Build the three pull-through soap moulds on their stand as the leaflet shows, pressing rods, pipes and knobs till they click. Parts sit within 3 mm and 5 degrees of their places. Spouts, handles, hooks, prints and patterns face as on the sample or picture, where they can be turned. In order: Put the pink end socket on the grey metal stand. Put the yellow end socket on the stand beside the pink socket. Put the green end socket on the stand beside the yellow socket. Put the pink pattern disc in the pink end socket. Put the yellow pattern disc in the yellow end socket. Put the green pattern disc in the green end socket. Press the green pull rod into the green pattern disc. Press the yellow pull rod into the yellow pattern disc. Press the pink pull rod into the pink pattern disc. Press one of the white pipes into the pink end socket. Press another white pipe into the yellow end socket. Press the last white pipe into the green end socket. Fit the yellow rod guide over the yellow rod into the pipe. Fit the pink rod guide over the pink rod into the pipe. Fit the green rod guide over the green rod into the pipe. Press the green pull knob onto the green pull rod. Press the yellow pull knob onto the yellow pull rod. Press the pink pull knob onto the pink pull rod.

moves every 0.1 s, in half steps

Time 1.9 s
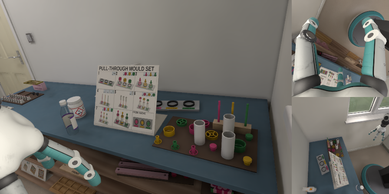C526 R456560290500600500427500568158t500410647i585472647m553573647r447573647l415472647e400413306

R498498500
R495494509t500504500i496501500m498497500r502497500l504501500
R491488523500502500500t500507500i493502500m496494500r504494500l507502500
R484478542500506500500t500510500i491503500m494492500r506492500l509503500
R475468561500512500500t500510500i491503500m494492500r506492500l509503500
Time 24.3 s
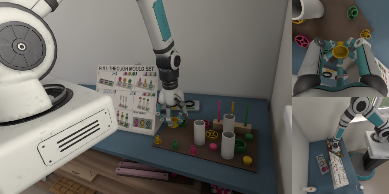C526 R518610415500600500422500563042t500472646i526491646m517523646r482524646l473491646e490456380

R584478549
R582482558
R573480567
R559478577
R538480588
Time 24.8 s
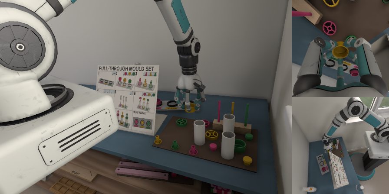C526 R539605433500600500422500563042t500472646i526491646m517523646r482524646l473491646e496464383

R512480595
R488480595
R468480592
R453480588
R442478582
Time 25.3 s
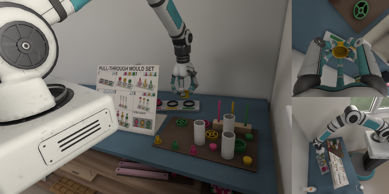C526 R535600459500600499422500563042t500472646i526491646m517523646r482524646l473491646e490473393

R439490570
R445512557
R460528539i491504496r505489495l511506495
R477530519
R491524505
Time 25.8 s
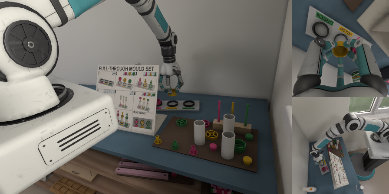C526 R522603473500600499422501563041t500472646i526492646m517523646r483525646l473490646e484480400

R498516500
R500508498
R500502498t500507497m494492496r504489495l511507495
hold
hold
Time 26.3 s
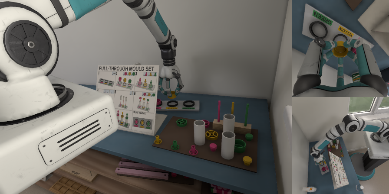C526 R522606473500600500422500563042t500472646i526492646m517523646r483525646l473490646e484482400

hold
R500518498r504488495l510508495
R499538496
R499546496
R500538498
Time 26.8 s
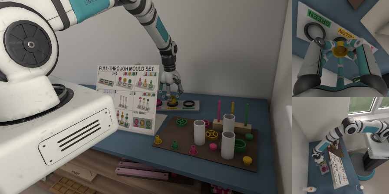C526 R522614473500600500422500563042t500473646i526492646m517523646r482525646l473490646e485487402

R500528498
R500516498
R500506498
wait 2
Rt500504498i495501498m497496498r502494498l505504497
R499498496t500499500i500500501m500499500r500499500l501500500
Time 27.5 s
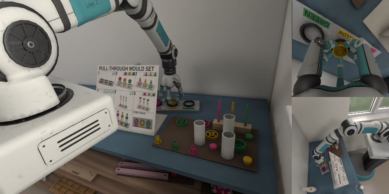C526 R522618473500600500422500563042t500472646i526492646m517524646r482525646l472490646e486490402

Ri501500500m500501500r500501500l499500500
Rm501501500
R500498498t500499500i501500500r499500500l499500500
R500494498i501500500m501501500r499501500l499500500
R500480498t500495500i506498500m503504500r497504500l495499500
R501462492t500491500i509497500m505507500r494507500l492498500
